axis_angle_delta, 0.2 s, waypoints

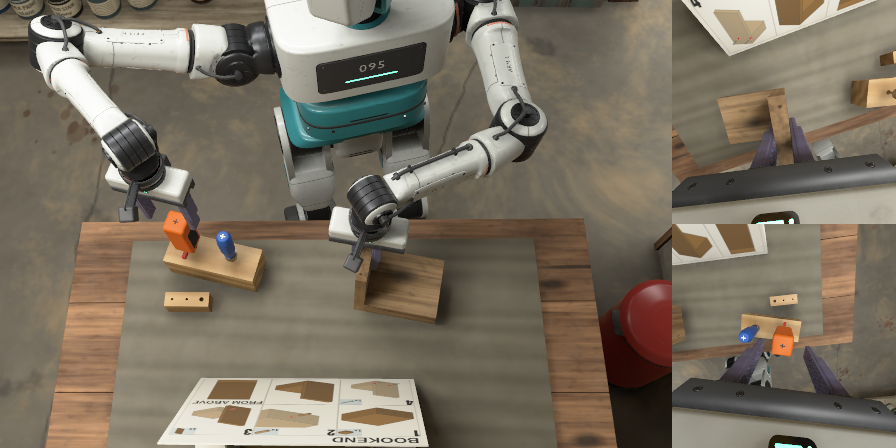R 317 -413 258, 0 0 -100, -47 -88 1, 75. L 453 -85 179, 0 -3 -100, -41 -91 3, 20. Base. Camera 890 -201 1401, -39 6 -92, 22 97 -3

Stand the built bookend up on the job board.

right position: -0.1 0.0 0.0; rotation: -0.04 -1.00 0.02 0.1
left position: -0.1 0.3 -2.9; rotation: 0.96 -0.22 0.17 0.9; gripper: 0.0
base: 0.0 0.0 0.0
